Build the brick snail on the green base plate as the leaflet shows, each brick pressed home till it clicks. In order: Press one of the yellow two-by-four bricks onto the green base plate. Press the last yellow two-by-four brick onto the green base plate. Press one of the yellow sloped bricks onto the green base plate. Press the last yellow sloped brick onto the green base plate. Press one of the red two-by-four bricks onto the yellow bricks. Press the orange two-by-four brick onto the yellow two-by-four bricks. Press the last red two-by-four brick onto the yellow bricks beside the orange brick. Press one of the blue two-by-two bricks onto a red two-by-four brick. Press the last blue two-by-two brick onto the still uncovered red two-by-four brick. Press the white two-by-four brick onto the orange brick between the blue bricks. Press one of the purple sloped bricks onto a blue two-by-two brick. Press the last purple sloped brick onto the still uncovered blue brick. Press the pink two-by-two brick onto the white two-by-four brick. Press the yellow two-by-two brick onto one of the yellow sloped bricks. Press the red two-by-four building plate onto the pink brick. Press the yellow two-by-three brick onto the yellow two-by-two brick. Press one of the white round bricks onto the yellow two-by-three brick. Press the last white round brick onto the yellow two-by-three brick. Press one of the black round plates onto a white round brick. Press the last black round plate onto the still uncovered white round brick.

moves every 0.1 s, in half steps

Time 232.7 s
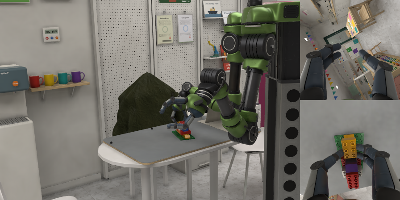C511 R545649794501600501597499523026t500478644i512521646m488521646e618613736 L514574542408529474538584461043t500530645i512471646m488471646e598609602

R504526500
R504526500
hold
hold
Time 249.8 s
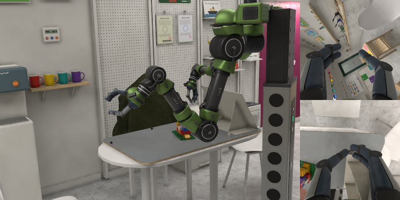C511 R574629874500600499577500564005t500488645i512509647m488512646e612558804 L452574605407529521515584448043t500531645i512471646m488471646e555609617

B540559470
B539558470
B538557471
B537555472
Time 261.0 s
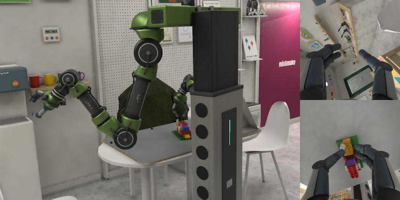C511 R547637800500600500600500505024t500479646i512520646m488520646e572608719 L368574618414529542502584446043t500531645i512471646m488471646e471609606

hold
hold
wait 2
Rt500499500i500500501
Rt500492502i500508503m500508503
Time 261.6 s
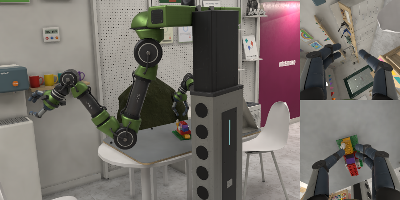C511 R547635800500600500600500505024t500479646i512520646m488520646e572608720 L368574618414529542502584446043t500531645i512471646m488471646e471609606

Rt500476505i500525505m500525505
Rt500461503i500537503m500540503
Rt500455498i500545498m500541499
Ri500533495m500530495
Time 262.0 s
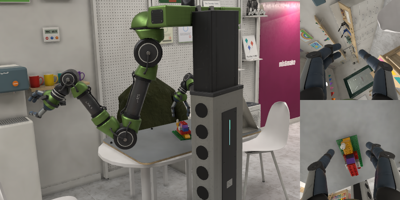C511 R547635800500600500600500505095t500443650i512555651m488555651e572608720 L368574618414529542502584446043t500531645i512471646m488471646e471609606

Rt500482495m500519495
hold
Rm500505499
R505498497500502500500t500503500i500496500m500496500
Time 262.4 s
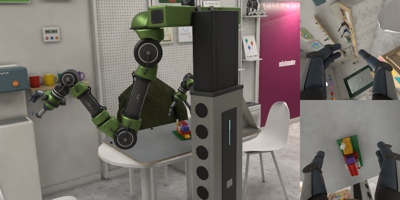C511 R547635800500600500600500505126t500426645i512573647m488574646e572608720 L368574618414529542502584446043t500531645i512471646m488471646e471609606

R525498487500510500500t500512500i500488500m500488500
R550498474500520500500t500512500i500488500m500488500
R578498460500532500500t500511500i500489500m500489500
R599500447500540500500t500511500i500489500m500489500
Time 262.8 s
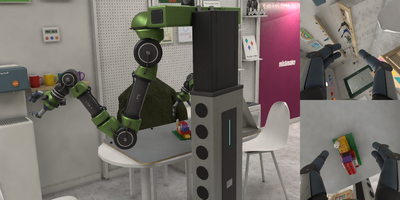C511 R554635797500600500600500496106t500438646i512560647m488561647e574609715 L368574618414529542502584446043t500531645i512471646m488471646e471609606

R612500442500544500500t500511500i500489500m500489500
R615500440500546500500t500511500i500489500m500489500
R617498438500548500500t500511499i500489498m500489498
R617500438500548500500t500511494i500489493m500489494
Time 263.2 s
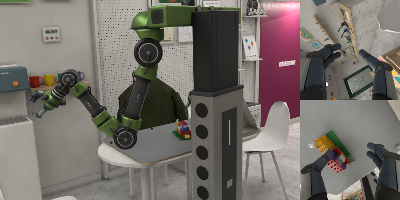C511 R572635788499600500596501471080t500451646i512547647m488548647e577612703 L368574618414529542502584446043t500531645i512471646m488471646e471609606

R619500437500548500500t500512490i500488489m500488489
R619502437499548498500t500513485i500487486m500487486
R619504437499548498500t500512489i500489490m500489489
R619510437499548498500t500511493i500490494m500490494
